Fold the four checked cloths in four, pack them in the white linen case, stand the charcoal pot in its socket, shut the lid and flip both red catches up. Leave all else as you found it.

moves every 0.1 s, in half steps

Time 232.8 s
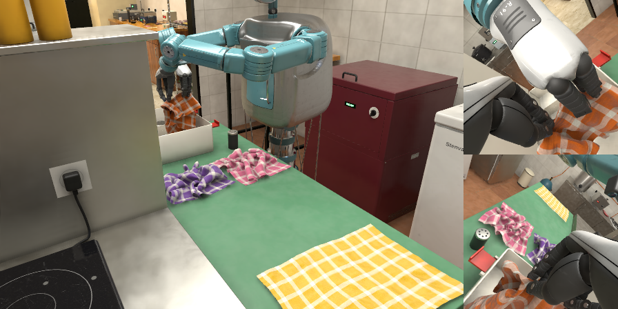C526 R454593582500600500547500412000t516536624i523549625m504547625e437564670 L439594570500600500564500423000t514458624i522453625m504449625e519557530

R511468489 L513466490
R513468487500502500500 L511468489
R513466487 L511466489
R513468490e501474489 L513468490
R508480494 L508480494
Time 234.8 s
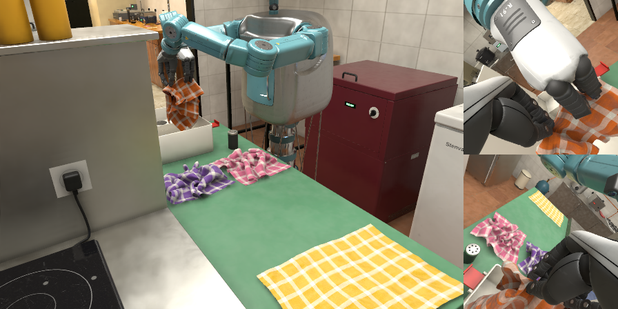C526 R458578579500600500546500411000t516536624i523549625m504547625e439558664 L443578568500600500564500423000t514458624i522453625m504449625e521553530

R500454500e515478490 L499456498498500501500e495482522
R500462500e515478493 L498464501e496480521
R497462500e516474495 L500462500e496476521
R499458498e515472493 L500458500e496474524
R500464500e517478492 L500466500e496478524
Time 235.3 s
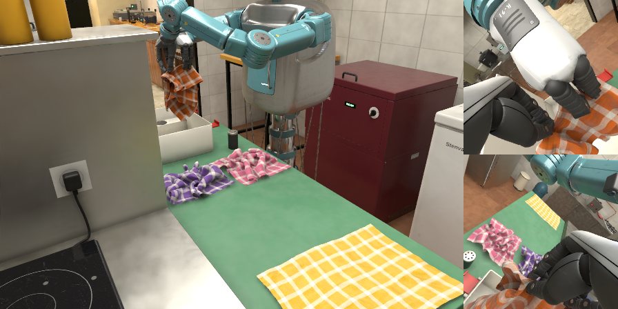C526 R458566579500600500546500411000t516536624i523549625m504547625e443551662 L442566567499600499564500423000t514458624i522453625m504449625e519547536

R499480498e516488495 L500480500e497488522
Re510500497 L497494500e497500515
R500500500500502500500
hold
L500496500500500500500
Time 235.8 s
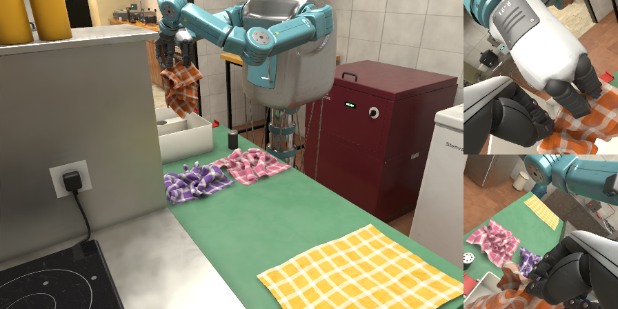C526 R458564578501600500545500411000t516536624i523549625m504547625e446550661 L442564567499600499564500423000t514458624i522453625m504449625e519546539

hold
hold
B500502500
B500508500
B500516500
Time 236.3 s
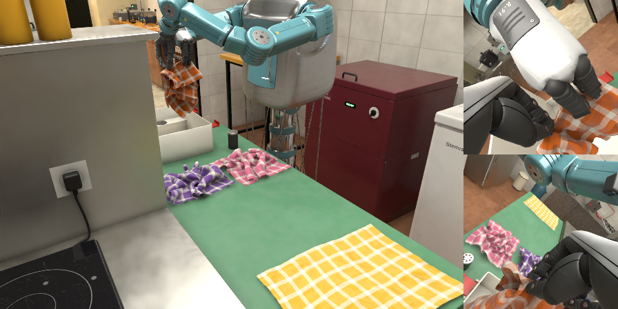C526 R458564578501600500545500411000t516536624i523549625m504547625e446550660 L443564567500600499564500423000t514458624i522453625m504449625e520546538

B500525500
B500534500
B499541500
B499547499
R502500499 B499553499
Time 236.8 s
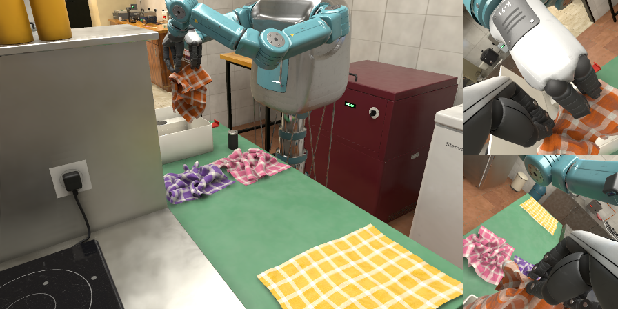C526 R469564561500600500545500411000t516536624i523549625m504547625e457550643 L453564550499600499564500423000t514458624i522453625m504449625e530546522

B500558500
B500562500
B500566499
B499568499
B499568500
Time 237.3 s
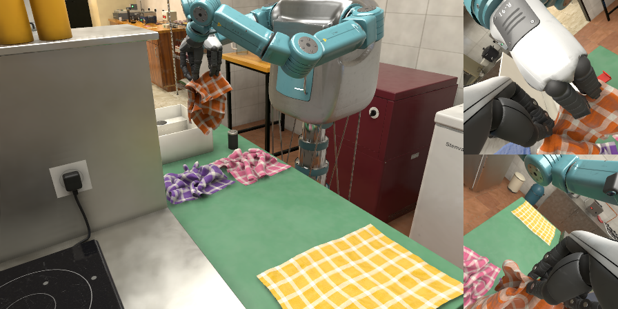C526 R487564531500600500545500411000t516536624i523549625m504547625e475550614 L472564520499600500564500423000t514458624i522453625m504449625e548546492

B499568500
B499567499
B500565499
L500500500 B500561500
B499557500
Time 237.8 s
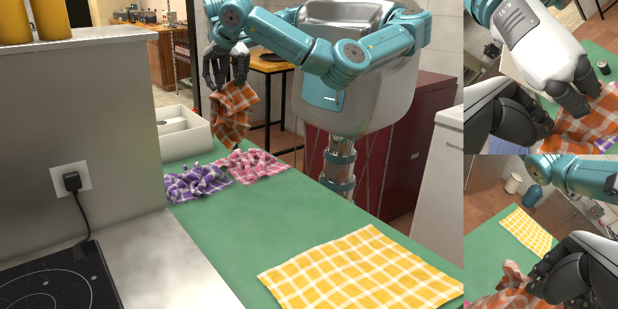C526 R507564500500600500545500411000t516536624i523549625m504547625e495550583 L491564489499600500564500423000t514458624i522453625m504449625e568546461

B499552500
B500546499
B500539499
B500531500
B500523500
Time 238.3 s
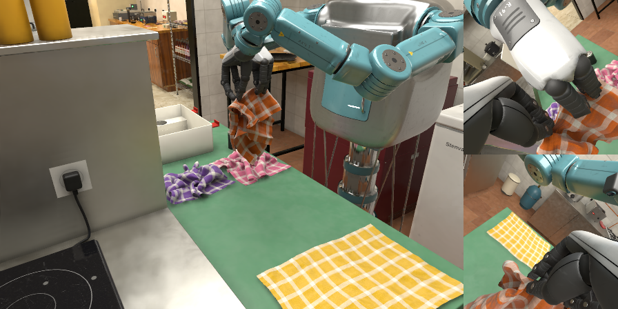C526 R519564479500600500545500411000t516536624i523549625m504547625e507550562 L504564468499600500564500423000t514458624i522453625m504449625e580546440

B500515500
B499507500
hold
hold
hold
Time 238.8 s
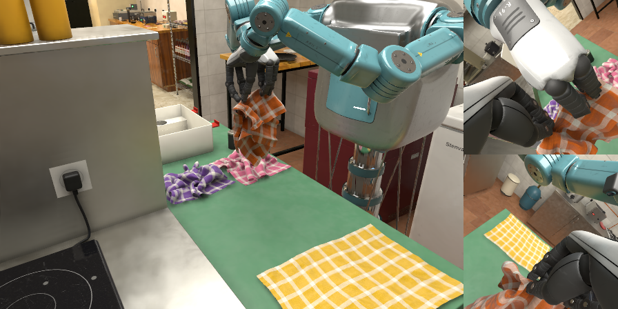C526 R521564477500600500545500411000t516536624i523549625m504547625e510550559 L506564466499600500563500423000t514458624i522453625m504449625e582546437

hold
hold
hold
hold
hold
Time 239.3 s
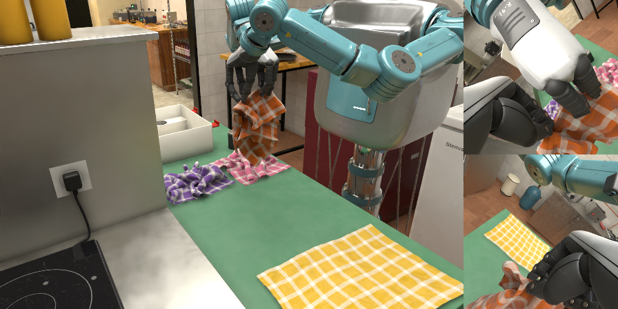C526 R521564477500600500545500411000t516536624i523549625m504547625e510550559 L506564465499600500563500423000t514458624i522453625m504449625e582546437

R499514508 L500514510
R499528518 L500528520500498500500
R500536523 L499536524
R500534520 L497536522500498500500
R502536519 L499536521
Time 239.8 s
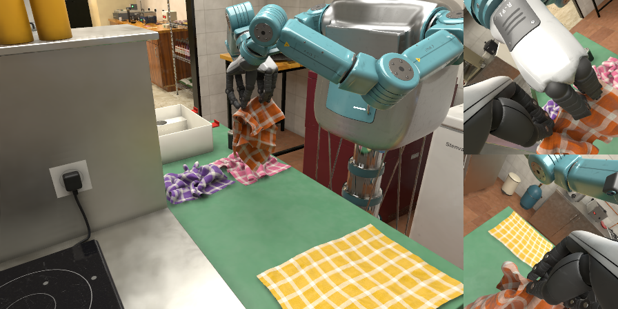C526 R521570480500600500545500411000t516536624i523549625m504547625e509555564 L506571470500600499564500423000t514458624i522453625m504449625e583551438

R501536517 L500536520500498500500
R502536516 L501536517
R503536513 L501534514500498500500
R503536513 L501536514
R501534512 L503536513502498499500
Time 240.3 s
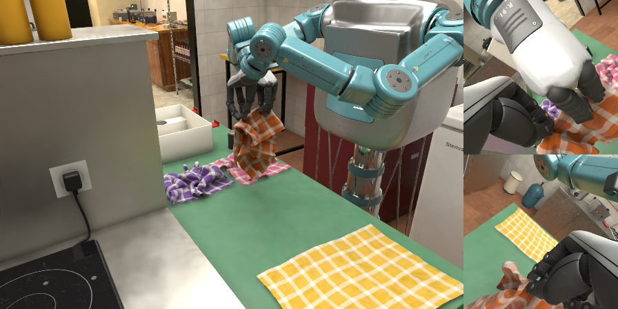C526 R522580484500600500545500411000t516536624i523549625m504547625e510561570 L506580474500600499566500424000t514458624i522453625m504449625e584557439

R501534512 L501536512
R502536509 L500536510500498500500
R503536508 L502536509
R503536508 L503536508500498500500
R503536508500502500500 L502536506500496500500
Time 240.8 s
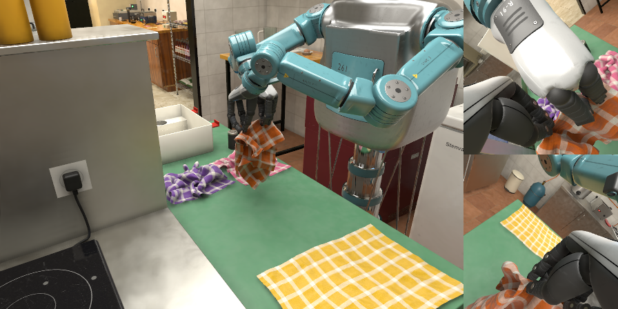C526 R523589487500600500545500411000t516536624i523549625m504547625e511566574 L506590477500600500567500426000t514458624i522453625m504449625e586562440

R502536506 L502536506
R502536503 L504536505
R504536502 L502536503500498500500
R503538500498500501500 L503538500
R503538500 L503538500
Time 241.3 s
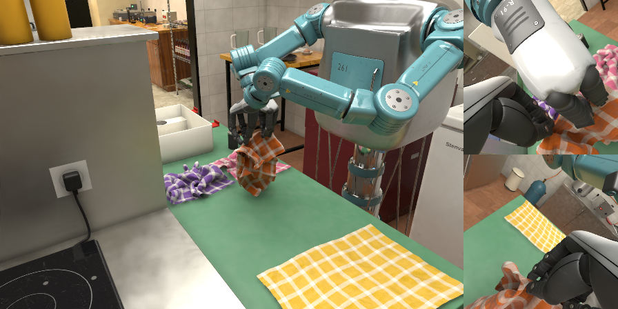C526 R523599488500600500544500410000t516536624i523549625m504547625e514571576 L507599478500600500568500427000t514458624i522453625m504449625e588568441

R504540499 L504538499
R505540496 L505540496
R505538493 L505540493
R505536493 L507538492
R507534492 L507534492
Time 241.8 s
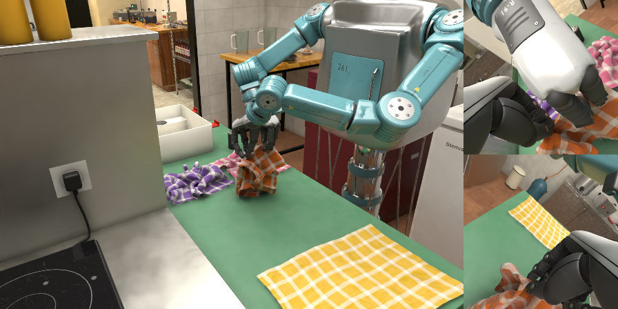C526 R525610487500600500544500410000t516536624i523549625m504547625e516575577 L508610477500600500568500427000t514458624i522453625m504449625e591572442

R508530491 L508532491
R509528488 L509528488
R510528487 L507526487
R510526484 L510526484
R512526483 L512526483
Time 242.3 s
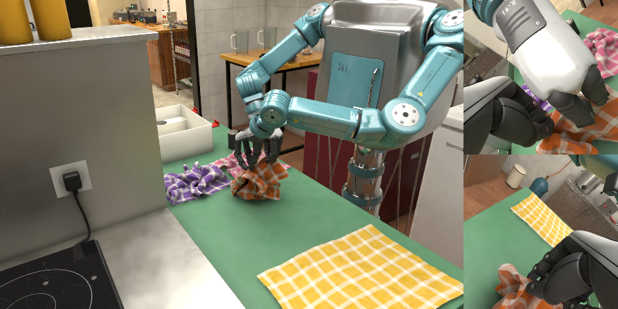C526 R527617484500600500544500410000t516536624i523549625m504547625e519579574 L511617474500600500568500427000t514458624i522453625m504449625e594575441

R514524479 L514524479
R514524476 L514524476
R516522475 L516522475
R519522472 L519522472
R519520470 L519520470
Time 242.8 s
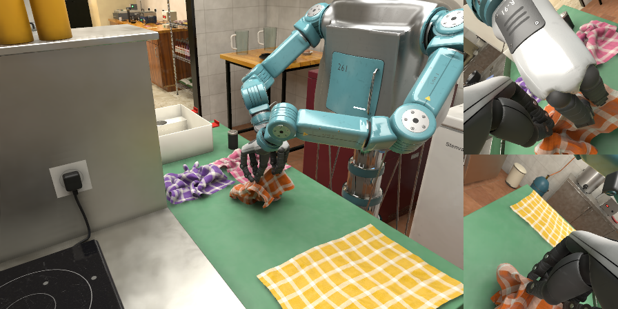C526 R531624477500600500544500410000t516536624i523549625m504547625e522581569 L515624467500600500568500427000t514458624i522453625m504449625e599578439

R520520467 L520520467
R521516465 L521518465
R523516464 L523516464
R523514461 L523514461e524498479
R521510463 L521512463
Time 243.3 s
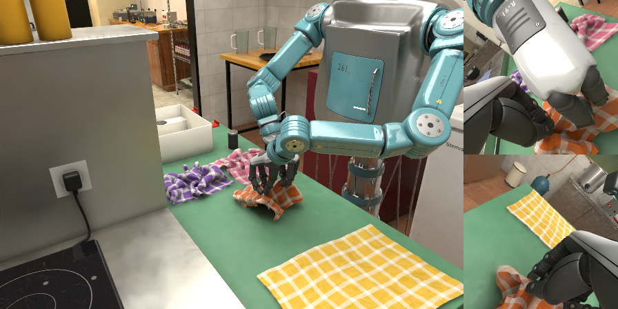C526 R537628468500600500544500410000t516536624i523549625m504547625e527582560 L521628458500600500568500427000t514458624i522453625m504449625e606579434

R514506476 L514506476
hold
hold
hold
hold
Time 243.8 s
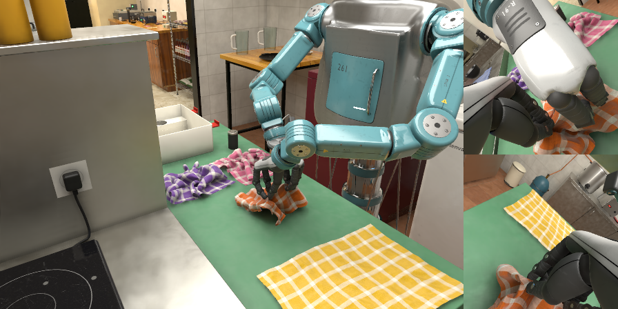C526 R539629465500600499544500410000t516536624i523549625m504547625e528582557 L522629455500600500568500427000t514458624i522453625m504449625e607579433

hold
hold
hold
R500500497 L500500497
R509496485 L509498485
R516494472 L516496472
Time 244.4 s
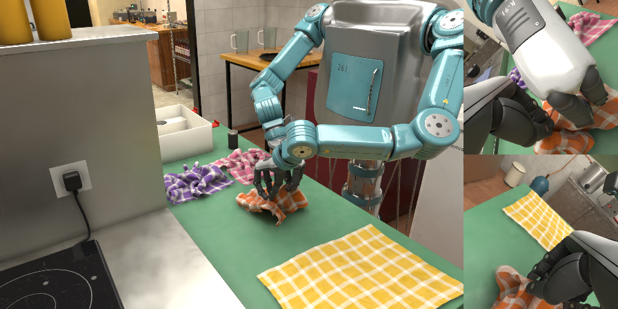C526 R540628463500600499544499410000t516536624i523549625m504547625e529582556 L523629453500600500568500427000t514458624i522453625m504449625e608579432

R521494465 L520496467
R519496470 L519496470
R516496475e506484472 L516496475
R513498477e501480476 L513498477
R511498481500500500500e500482480 L511498481
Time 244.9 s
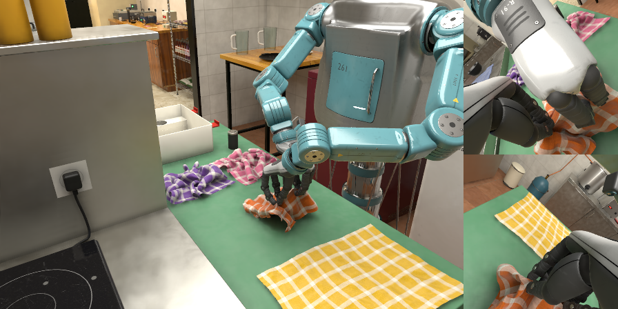C526 R544628456500600500544500410000t516536624i523549625m504547625e531578548 L528628446500600500568500427000t514458624i522453625m504449625e612578429

R509500485e500488484 L509500485
R507498489e499490488 L505500491
R503500495e495490494 L502500493
R500506500e493492498 L500504497
R497512502e494496502 L498510501
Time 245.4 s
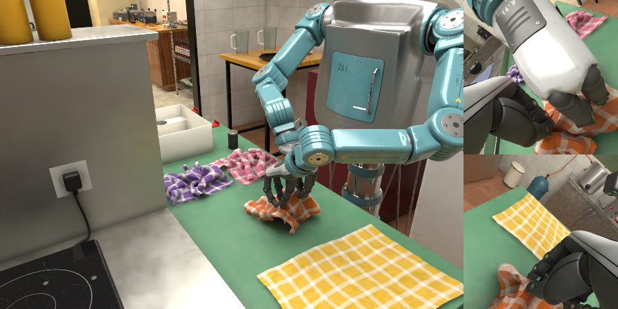C526 R545628454500600500544500410000t516536624i523549625m504547625e531575546 L529628444500600500568500427000t514458624i522453625m504449625e614577428

R495520507 L496520508
R495524509 L495526509
R496528511 L493528511
R495526509 L494528512
R493524511 L496526511
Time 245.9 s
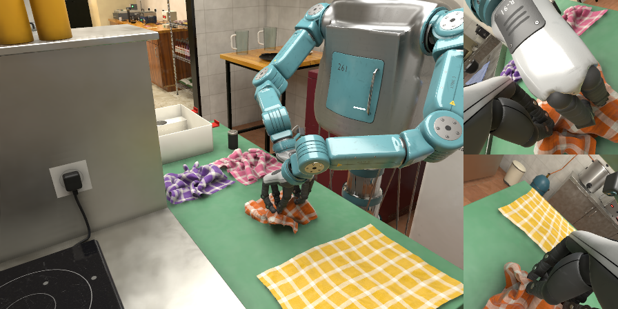C526 R544635456500600500544500410000t516536624i523549625m504547625e531577547 L527635447500600500568500427000t514458624i522453625m504449625e612580431

R493522513 L493522511
R493520513 L491518512
R493520513 L493518513
R491518512 L493520513
R493518513 L491520515
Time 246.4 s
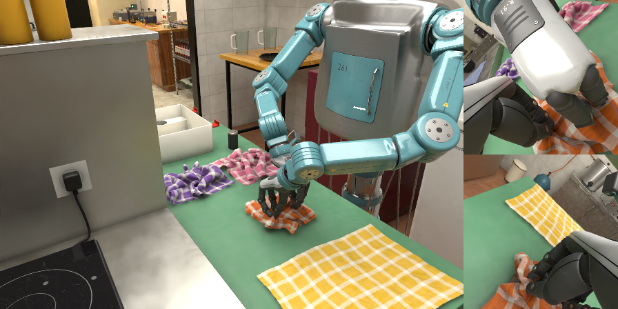C526 R542640460500600500544500410000t516536624i523549625m504547625e531580550 L525640450500600500568500427000t514458624i522453625m504449625e610582434

R491518515 L491518515
R491520517 L490516516
R490518516 L490516516
R490516516 L491516515
R493510511 L495510509
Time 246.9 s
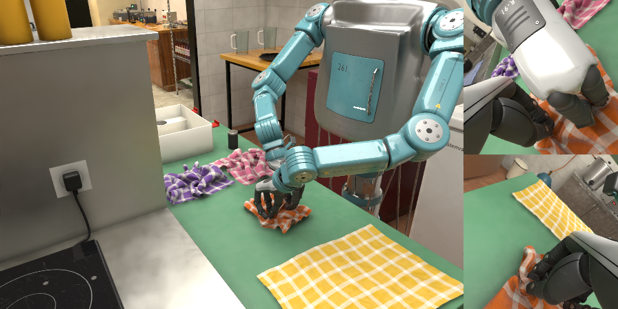C526 R539644464500600500544500410000t516536624i523549625m504547625e530582554 L523644454500600500568500427000t514458624i522453625m504449625e607583438

L498504504
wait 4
L500502500
hold
hold
L500502500
hold
hold
Rm501493497 Lm501505497
Rt501513495i498493497m500501499 Lt502490496i499504498m500499499
Rt500498499i499510501m500512501 Lt501507500i500490501m500488501
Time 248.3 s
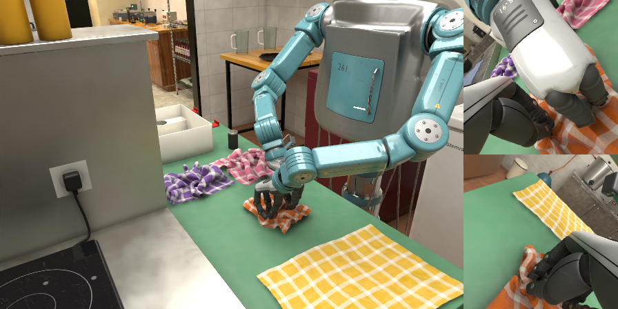C526 R539644464500600500544500410000t516536624i522549625m505547625e530582554 L523645454500600500568500427000t514458623i522452625m504448624e606583438

Rt499487500i499519501m499522501 Lt501518501i500478501m500487500
Rt500484501i499521500m500520501 L500500500501500502500t501520502i500478501m500482501
Rt500484501i499518499m500515500 Lt500514501i498481499
Rt500488500i499512498m500509499 Li498488498m500494501
Rt500491500i499508499 Li498492498m500499500
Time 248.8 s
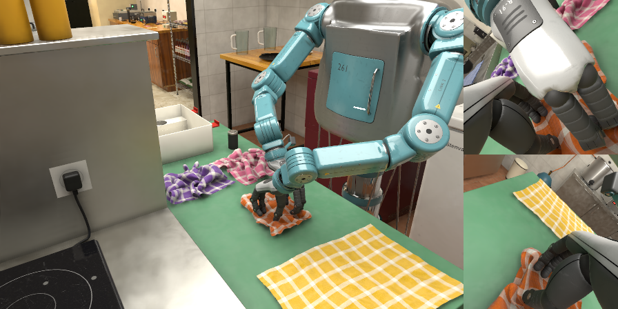C526 R539644464500600500544500410036t515522624i521573625m504571625e530582554 L523645454499600500568501427034t515477625i521427625m504428625e607583438

Rm500501500
Rt500501500i500505500m500501500 Li500498500
Rt501512499i501496500m500498500 Li500501501
Rt501520497i501489500m500496499 Lt500495499i501499501m500501500
Rt502523495i500486499m500494499 Lt501491499i501502501m500502500
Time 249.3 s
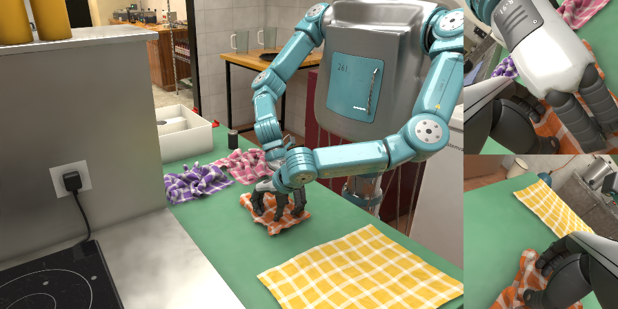C526 R539644464500600500544500410030t515528623i521573624m504572625e530582554 L523645454499600500568501427036t515477624i520423624m504429625e607583438

Ri500490499m500494499 Lt501488497i501505500m500504499
Rt500506499 Lt501491498i500506500
R500502500t499498501i500499500 Lt500496499
Rt499494503i500502501m500499501 Lt499511502i500502501m500496501
Rt499494502 Lm500496501
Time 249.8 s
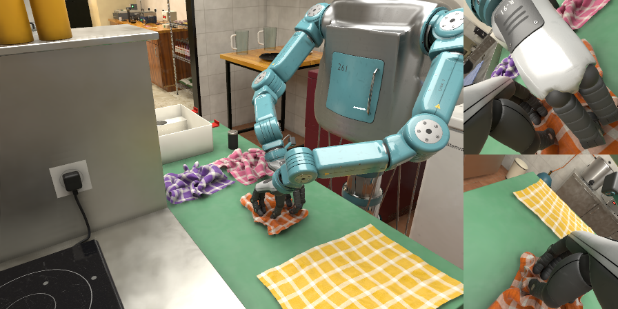C526 R539645464500600500544500410012t516539621i521565624m504566624e530582554 L523645454499600500568501427023t516468623i521429625m504432624e607583438

Rt500495502i500502501
hold
R500502500502500499500t500497501i500501500
Ri500501500
Rt500497501
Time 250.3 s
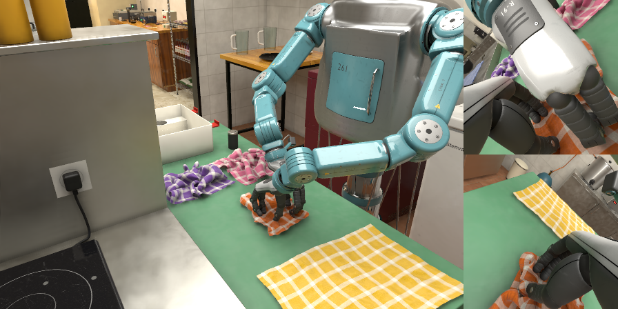C526 R539645464501600500544500410018t515534623i521567625m504566625e530582554 L523645454499600500568501427033t515477624i521429626m504429625e607583438

hold
Ri500501501
hold
Ri500501500
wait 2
R500486500 L502486499500498500500
R500464503500502503500 L502462499499496498500
R500452503500504503500 L500452497499496498500
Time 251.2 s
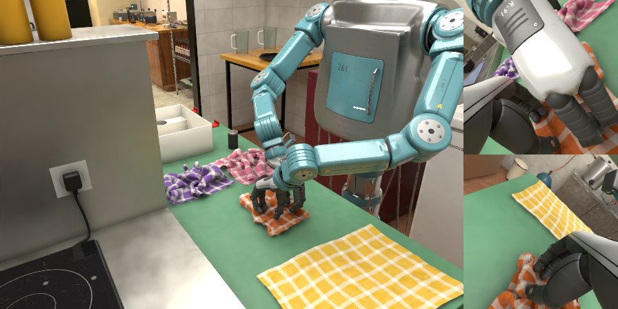C526 R539641464500600500544500410021t515532624i521569625m504566625e529581555 L523641454500600500569500428033t515477624i521429626m504429625e608583437

R500456503500506500500t500491500i500502500m500506500 L500456497500496500500
R497464502500512500500 L502466496500488500500
R495474504500522500500 L502476493500478500500
R492480509500528500500 L504484492500474500500
R491482512499530498500 L504488489500472500500
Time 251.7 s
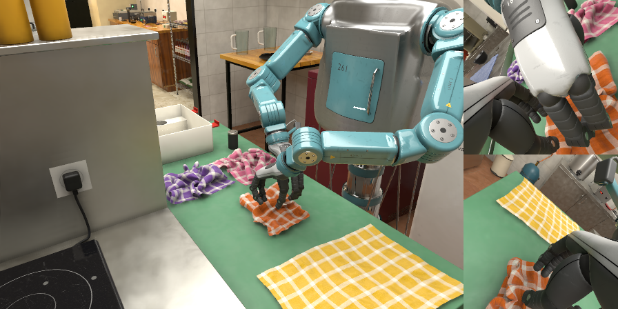C526 R538633465499600500530501405033t515523624i521571625m504571625e526580559 L524633453500600500579500438033t515477624i521429626m504429625e612582433

R487484516500530500500e490502526 L503488488500470500500
R484486518500530500500 L503488485500470500500
R480486520500530500500 L506490482500470500500
R479486522500532500500 L507490479500470500500
R477488526500532500500 L506490475500472500500
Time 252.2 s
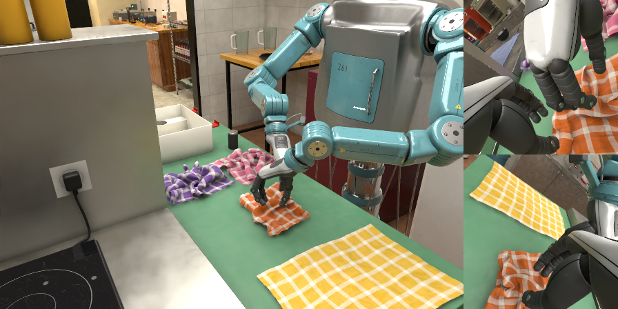C526 R534628470500600500502500400033t515523624i521571625m504572625e524582566 L525630448500600500593500462033t515477624i521429626m504429625e617583431

R472490529500530500500 L506492472500472500500e517496489
R469490532500530500500 L508494471500470500500
R468490533500530500500 L506492469500470500500
R466492537500530500500 L508494465500472500500
R463494540500530500500 L507494464500472500500
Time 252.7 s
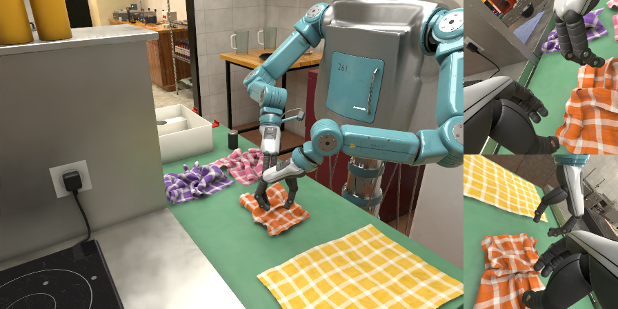C526 R526626479500600500474500403033t515523624i521571625m504572625e523584575 L527628440500600500599500488033t515477624i521429626m504429625e622582429

R459496542501530502500 L509498463500470500500
R458496543501530502500 L509498460500470500500
R458498546500530500500 L509498457500472500500
R454498549500530500500 L509498457500472500500
R466498537500522500500e495496529 L508500468498478501500
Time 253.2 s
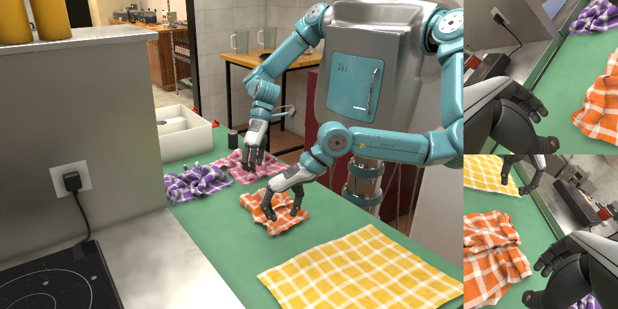C526 R514625491500600500448500414033t515523624i521571625m504572625e523585585 L529627429500600501599500515033t515477624i521429626m504429625e625583428

R484498518 L503500485
R497500502 L502500496499498498500
hold
hold
R496506485500506500500t500503500i500498500m500498500 L495502509500496500500t500497500i500504500m500503500
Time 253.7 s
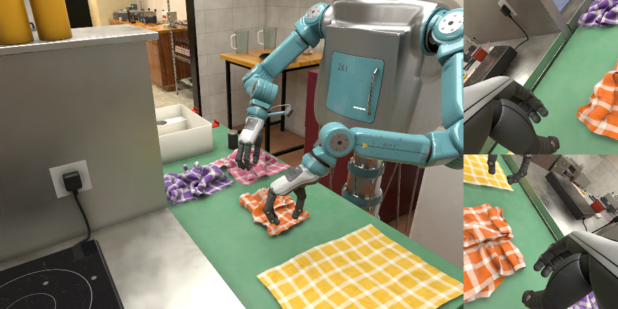C526 R512625493499600500445500417033t515523624i521571625m504572625e523584586 L530627427501600500598499519033t515477624i521429626m504429625e626583428

R491510469500512500500t500504500i500496500m500496500 L491504517500492500500t500495500i500505500m500505500
R489514463500514500500t500504500i500496500 L490508523500490500500t500498500i500502500m500502500
R490516465500514500500i500497500m500496500 L492512522500490500500t500495499i500504499m500501499
R490518467500514500500t500504499m500499500 L492514522500490500500t500499500i500501500m500502500
R491518469500514500500t500500501 L492516519500492500500t500497500i500503500m500501500
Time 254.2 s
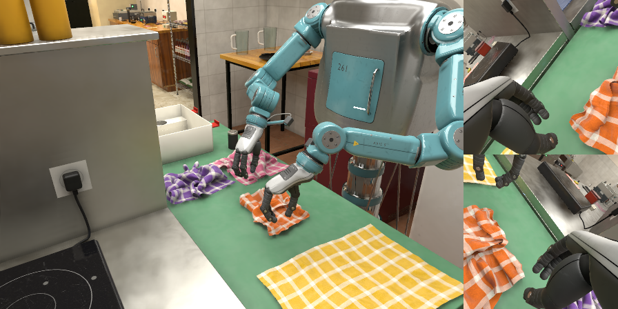C526 R509628484500600500435500424024t515528624i521566625m504567625e525586576 L527629433500600500596500528023t515472624i521435625m504433625e623586432

R492520473500514500500t500503500i500498500m500499500 L494518518500492500500t501493498i500506498m500503499
R493522478500514500500t501509498i500493498m500497499 L494520515500490500500t500500501i500499500m500501500
R494524479500514500500t500502500i500499500m500500501 L496520514500490500500t500502501
R495524481500514500500t499497501i500502501m500500501 L496520514500490500500i500496501
R496524485498512501500 L496522511501490502500
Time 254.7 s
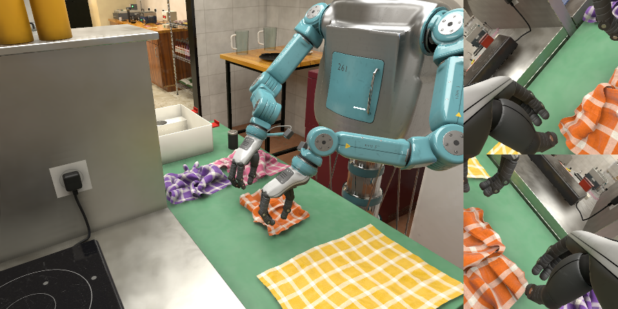C526 R508634478500600501426501433019t516531624i521564625m504566625e529588568 L526634437501600500593499536022t515472624i521434625m504434625e621590437

R497526487498512501500 L496524511501492502500
R497528490 L496526508
R498530491 L496528508
R498532494 L498532507
R499532496 L499532506
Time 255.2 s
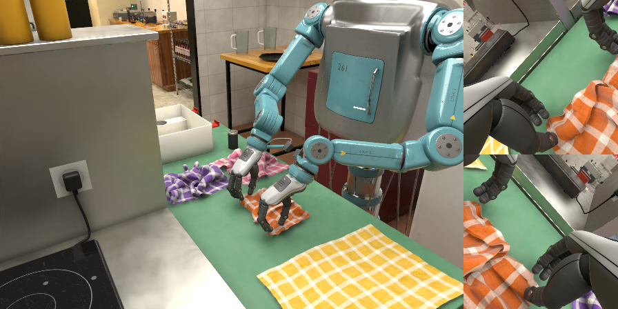C526 R507642476500600500422500437022t515528625i521565626m504566625e533589564 L525642439500600501592500539023t515472625i521434625m504434625e620592440

R499520498 L500522503
R500508500 L498508501
hold
hold
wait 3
L500498500
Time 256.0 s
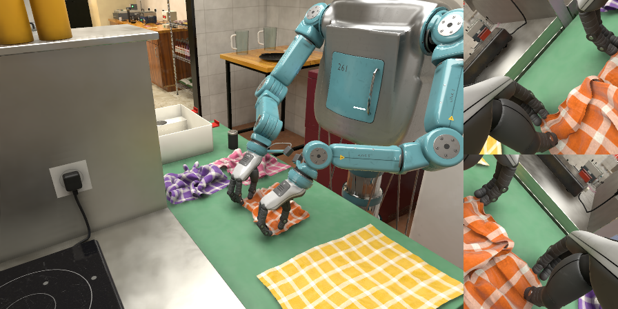C526 R507645475500600500422500437022t515528625i521565626m504566625e534590564 L525645439500600501592500539023t515472625i521434625m504434625e620593441

hold
hold
hold
R500502500
R500504500 L500504500
R500506500 L500506500
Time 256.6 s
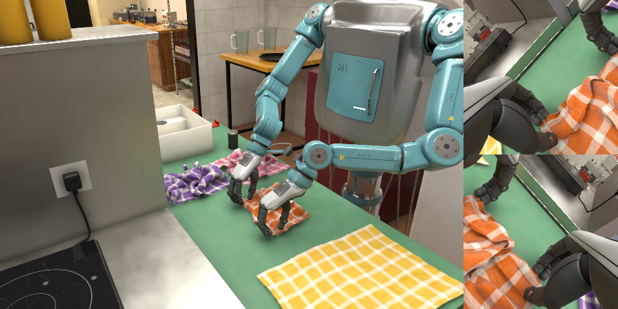C526 R507645475500600500422500437022t515528625i521565626m504566625e534590564 L525645439500600501592500539023t515472625i521434625m504434625e620593441

R500506500 L500506500
R500506500 L500506500
R500506500 L500506500
L500506500
R498506501 L500506500
